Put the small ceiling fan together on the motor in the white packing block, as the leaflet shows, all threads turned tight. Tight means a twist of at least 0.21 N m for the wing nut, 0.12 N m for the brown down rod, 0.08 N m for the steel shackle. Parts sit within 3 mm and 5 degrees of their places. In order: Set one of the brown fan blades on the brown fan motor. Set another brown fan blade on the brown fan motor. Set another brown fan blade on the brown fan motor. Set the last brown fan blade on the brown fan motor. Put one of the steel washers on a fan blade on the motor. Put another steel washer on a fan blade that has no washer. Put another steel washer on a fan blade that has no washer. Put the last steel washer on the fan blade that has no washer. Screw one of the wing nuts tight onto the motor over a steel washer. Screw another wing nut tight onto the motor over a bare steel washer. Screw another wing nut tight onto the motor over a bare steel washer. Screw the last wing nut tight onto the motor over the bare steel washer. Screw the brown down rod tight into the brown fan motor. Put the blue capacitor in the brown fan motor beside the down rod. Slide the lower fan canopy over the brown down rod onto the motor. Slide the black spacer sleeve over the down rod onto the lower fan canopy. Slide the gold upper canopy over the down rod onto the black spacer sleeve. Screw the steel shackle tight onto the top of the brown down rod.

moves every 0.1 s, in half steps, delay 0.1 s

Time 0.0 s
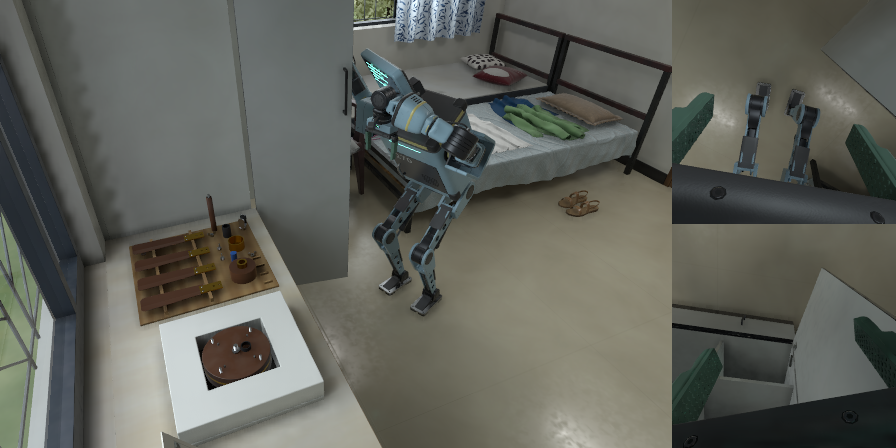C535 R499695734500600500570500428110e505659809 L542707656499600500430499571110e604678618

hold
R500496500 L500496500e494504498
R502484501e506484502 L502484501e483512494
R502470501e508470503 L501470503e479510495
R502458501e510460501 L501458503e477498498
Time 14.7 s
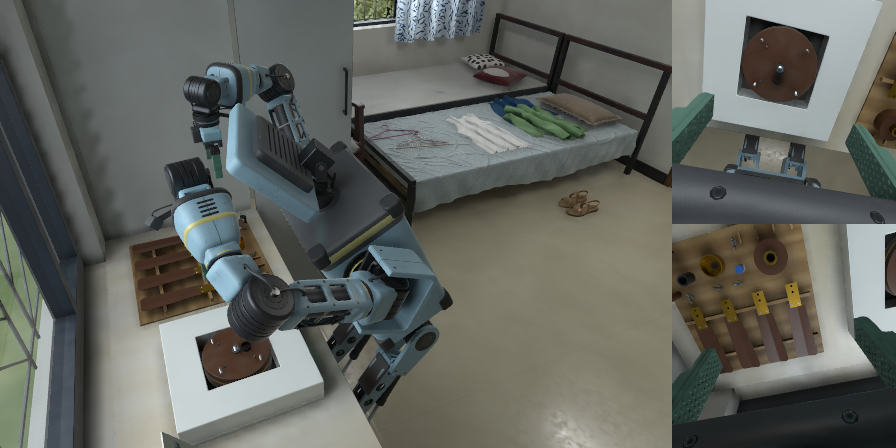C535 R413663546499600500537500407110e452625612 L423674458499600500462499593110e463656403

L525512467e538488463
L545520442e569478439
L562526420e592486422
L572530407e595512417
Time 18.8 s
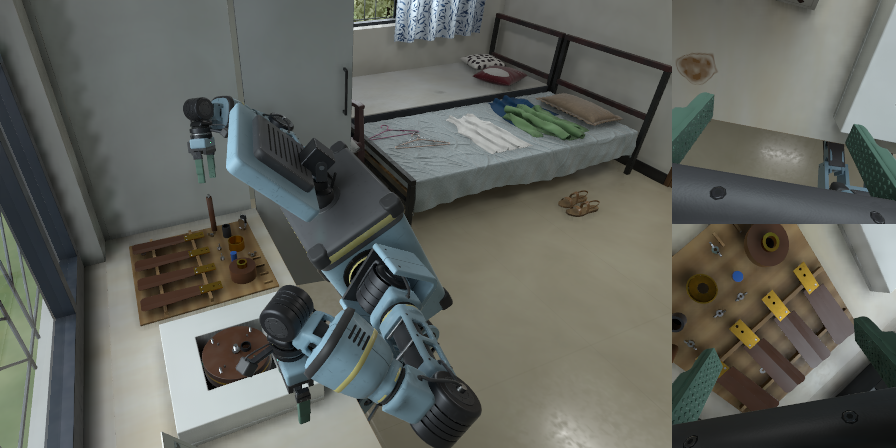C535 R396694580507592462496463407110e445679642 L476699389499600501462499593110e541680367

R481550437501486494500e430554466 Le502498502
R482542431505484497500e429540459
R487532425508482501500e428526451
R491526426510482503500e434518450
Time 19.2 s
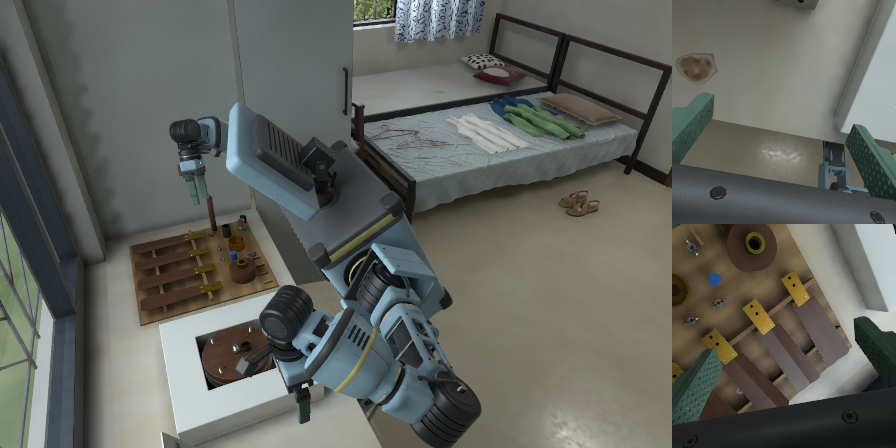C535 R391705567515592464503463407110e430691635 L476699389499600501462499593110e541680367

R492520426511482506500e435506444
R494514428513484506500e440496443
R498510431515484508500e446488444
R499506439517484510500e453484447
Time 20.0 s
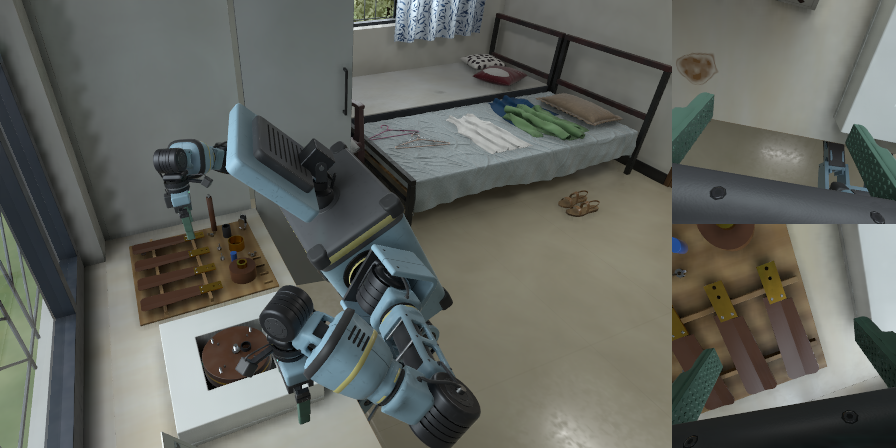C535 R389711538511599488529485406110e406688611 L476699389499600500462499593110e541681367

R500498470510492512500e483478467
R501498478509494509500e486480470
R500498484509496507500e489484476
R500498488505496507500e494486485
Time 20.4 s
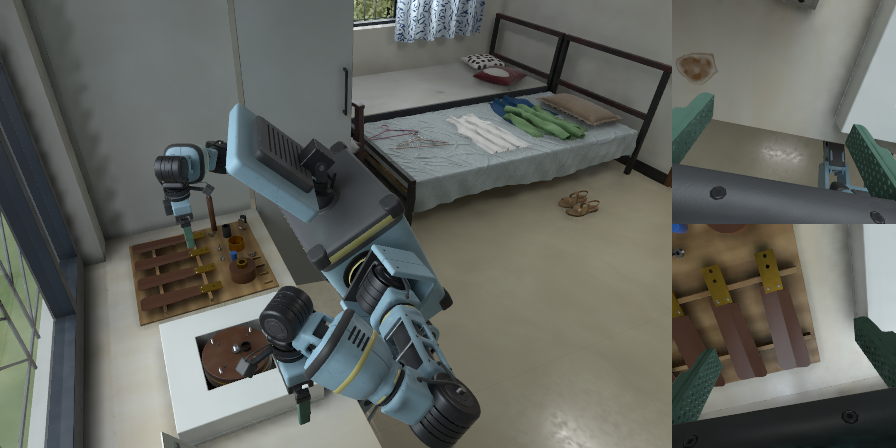C535 R390710531503600497536496407110e402683603 L476699389499600501462499593110e541681367

R501500492503498505500
hold
R500500500
hold
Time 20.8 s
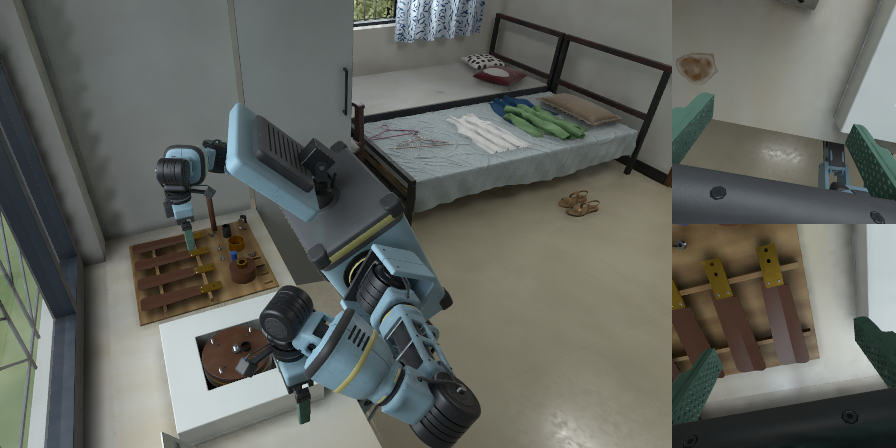C535 R390710529500600500538500407110e401681600 L476699389499600501462499593110e541681367

hold
R502516502500500500496e505498511
R505536505500500500480e509496520
R509562509e510516526
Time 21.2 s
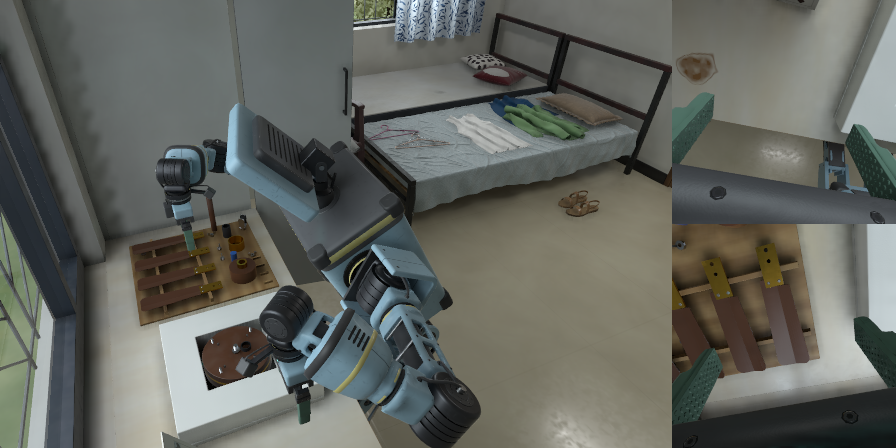C535 R390711529500600500538500407106e401681601 L476699389499600501462499593110e541681367

R510584514498500500474e512532528
R514600516
R514602516498500500477
R514606516
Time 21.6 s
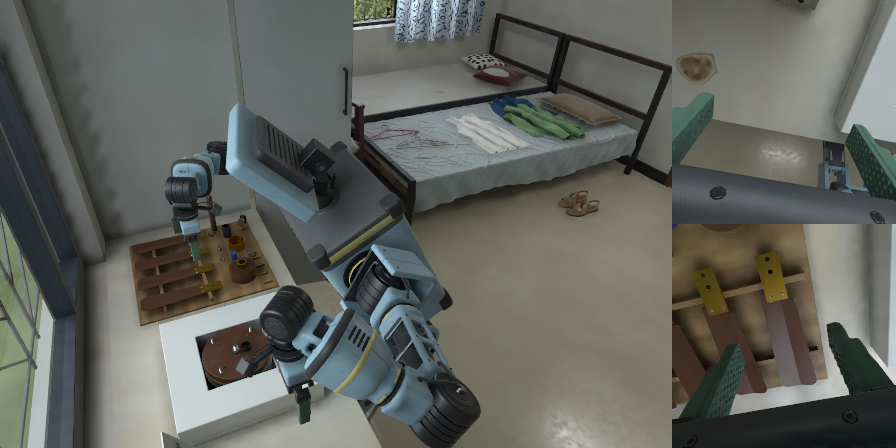C535 R392729532500600500538500407066e404687607 L476699389499600501462499593110e541681367

R514604516
R514596514
R512584514500500498500e510526512
R507558509
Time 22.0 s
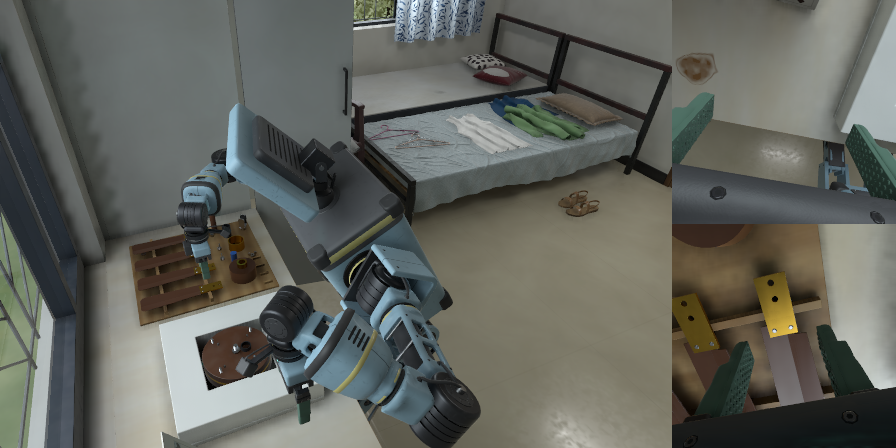C535 R395751535500600500538500407053e407696611 L476699389499600501462499593110e541681367

R502534502500500500497
R502514500
R502504500
hold
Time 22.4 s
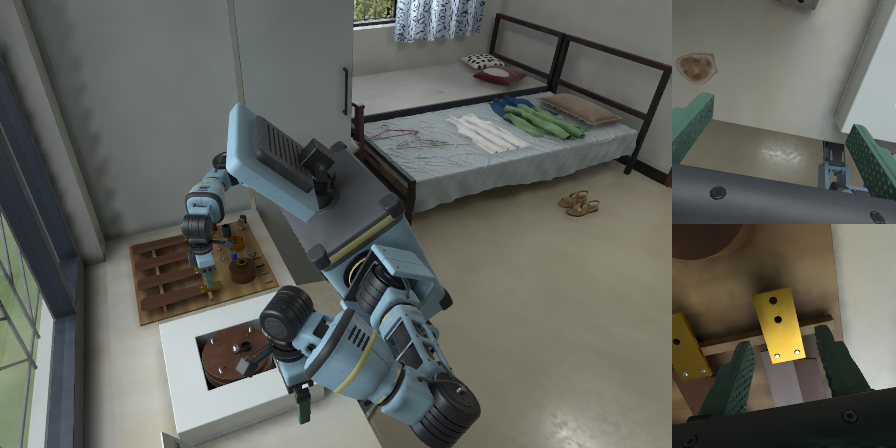C535 R396760537501600500538500407050e408699612 L476699389499600501462499593110e541681367

hold
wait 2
R498504502
R498512502500500500496
R498522502
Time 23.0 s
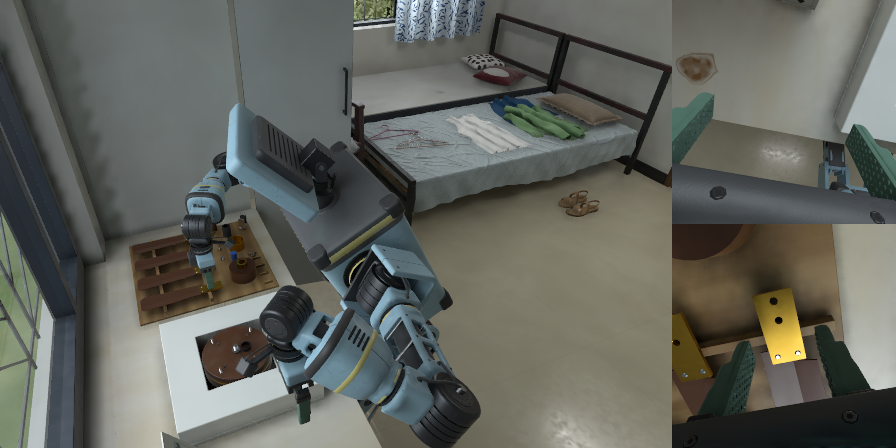C535 R396761537501600500538500407050e408699612 L476699389499600501462499593110e541681367

R498526502500500502500
R500526502
R500522502
R500512500
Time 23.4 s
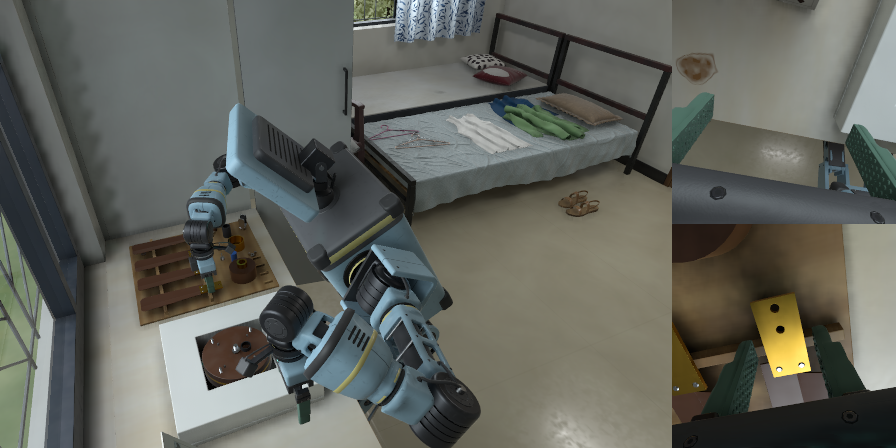C535 R396766537500600500537500407046e408701612 L476699389499600501462499593110e541681367

R500506500
hold
R500502500
R500502500500500500474
hold
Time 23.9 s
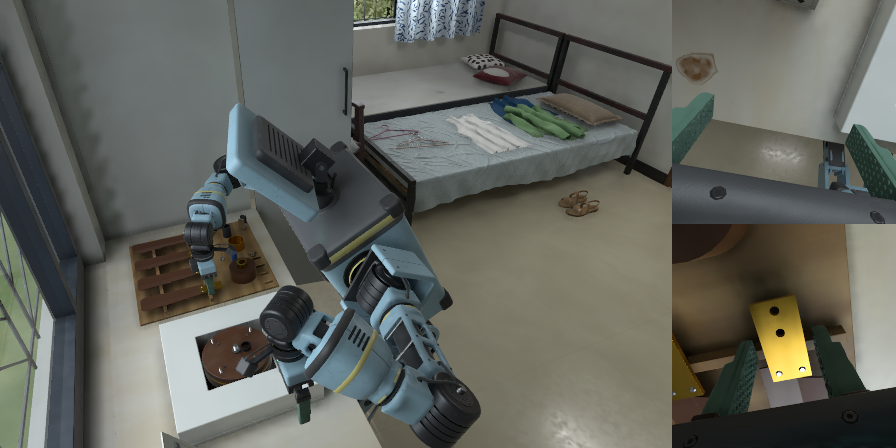C535 R396768537500600500538500407046e408702612 L476699389499600501462499593110e541681367

hold
hold
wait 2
R501490494500502500500
R502476484502506500500
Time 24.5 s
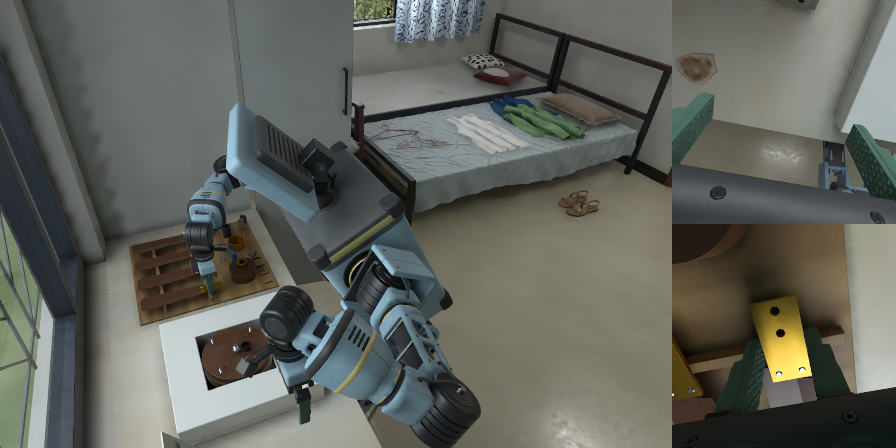C535 R396768537500600499538500407033e409702612 L476699389499600501462499593110e541681367

R508456457502514500500
R512442429500524500500e461482436
R516436405500532500500
R519440394500536502500
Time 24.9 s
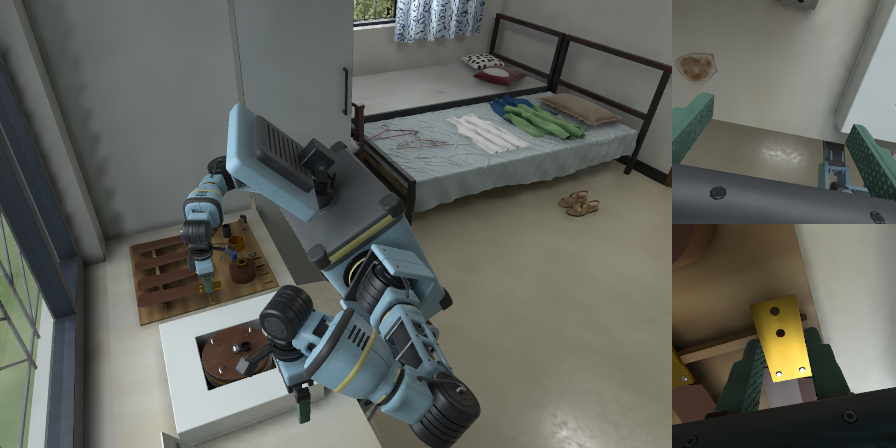C535 R398759528500600500527500404033e403700604 L476699389499600500462499593110e541681367

R523452384500538502500
R521464380498540502500e469488378
R522474378498542502500e480488376
R522482376500542502500e490492373
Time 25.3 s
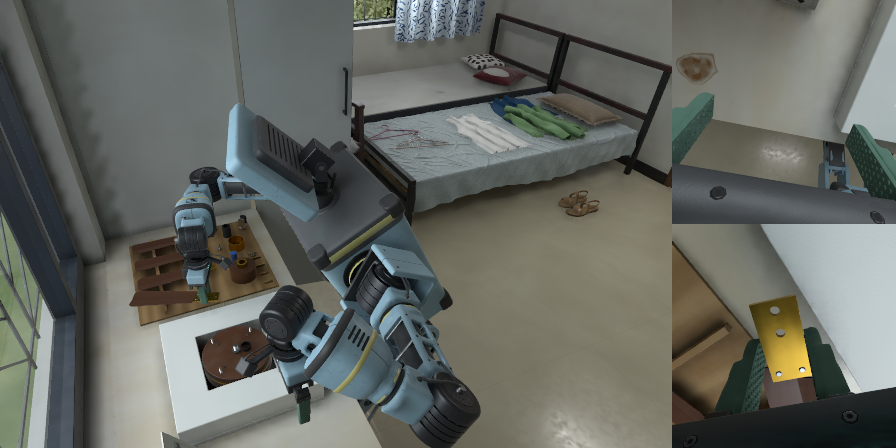C535 R402748503501600500498500400033e394697579 L476699389499600500462499593110e541681367

R523488380500540502500e500494377
R522490390498538502500e508492390
R516498417498528502500e511500421
R509506449498518502500e511506451
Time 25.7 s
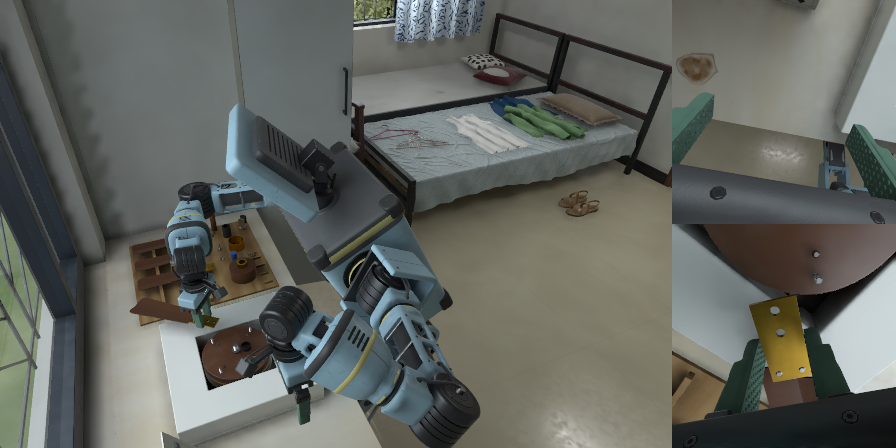C535 R407745477501600501468501405033e394696552 L476699389499600501462499593110e541681367

R503512476e505506479
R499512494500502500500
hold
hold
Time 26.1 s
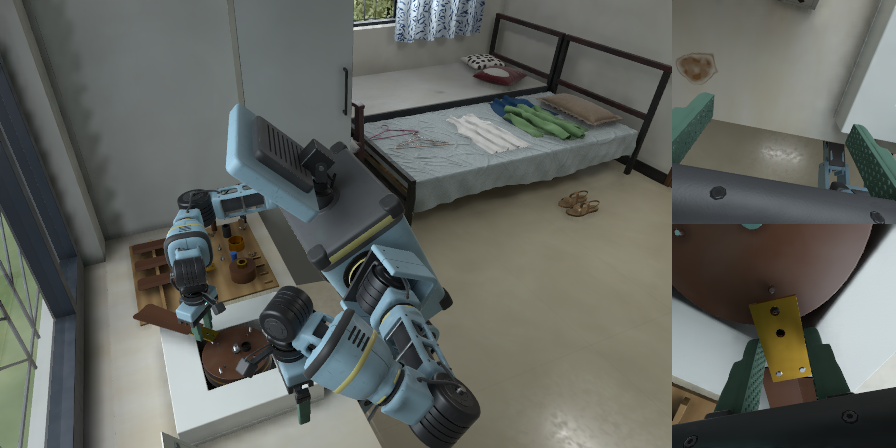C535 R408747470501600500460500408033e395697546 L476699389499600501462499593110e541681367

hold
hold
R504502501
R506502499
R508502497
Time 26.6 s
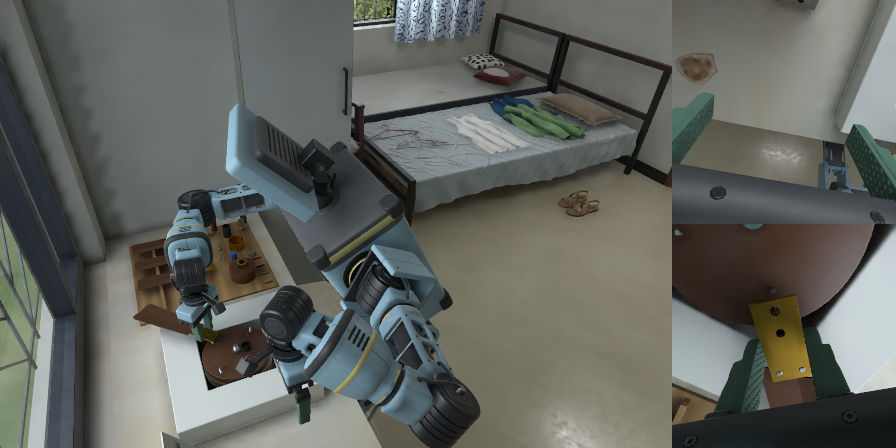C535 R409748470501600500460500408033e395697546 L476699389499600501462499593110e541681367

R508502499
R506504499
R504504499
hold
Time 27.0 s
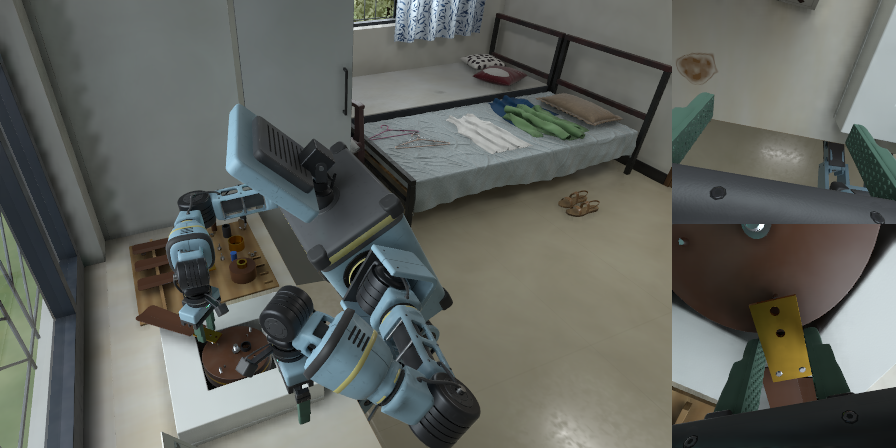C535 R410748470501600500460500408033e396697545 L476699389499600501462499593110e541681367

R502502500
R502506500
R502508500
R500510500
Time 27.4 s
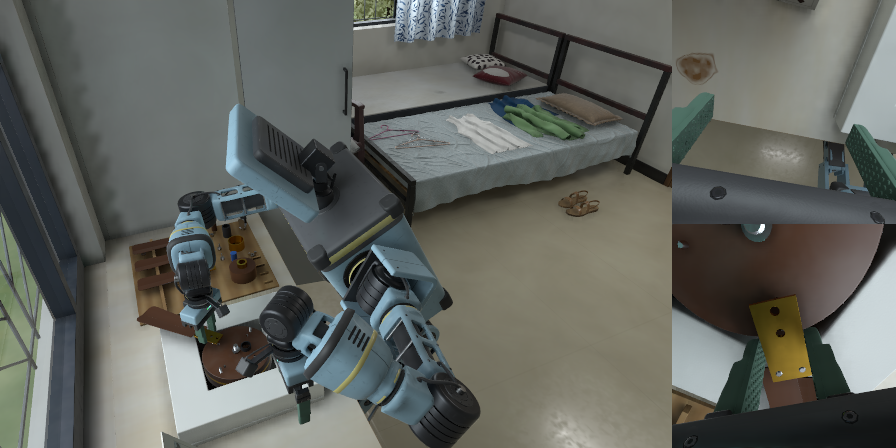C535 R411749470501600500460500408033e396698545 L476699389499600501462499593110e541681367

R500510500
R500510500
R500510500
R500510500
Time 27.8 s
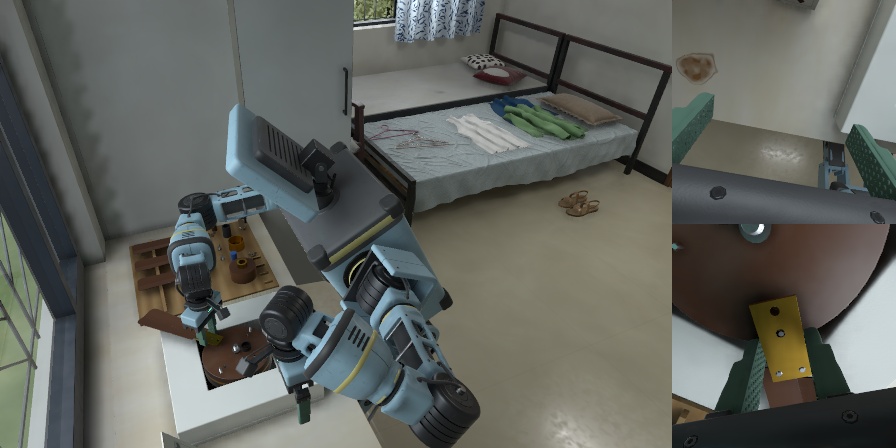C535 R411752470501600500460500408033e396699545 L476699389499600501462499593110e541681367

R500508500
R500508500
R500510500
R500510500
